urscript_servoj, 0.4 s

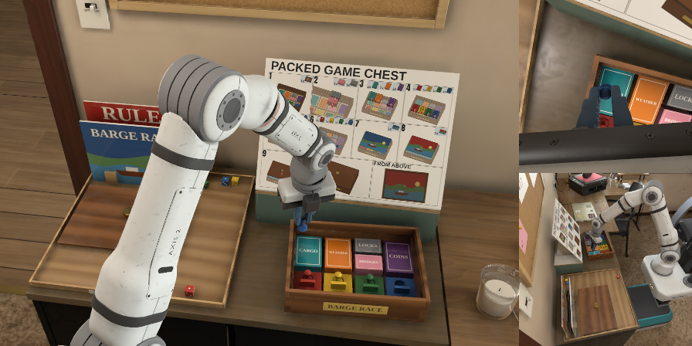R joints 30 28 110 13 36 -63, 529 -235 117, 17 6 -98, 39 -92 1, 14. Torso joints 438. Base. Camera -395 -282 1007, 76 12 -64, 15 -99 0
servoj([0.5209, 0.4854, 1.9180, 0.2255, 0.6308, -1.0943])
rq_move(223)
set_torso([0.438])
set_base([0.000, 0.000, 0.0000])

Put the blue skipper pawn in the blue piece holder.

servoj([0.7350, 0.5378, 1.8754, 0.3719, 0.6099, -1.2647])
rq_move(255)
set_base([0.000, 0.000, 0.0001])
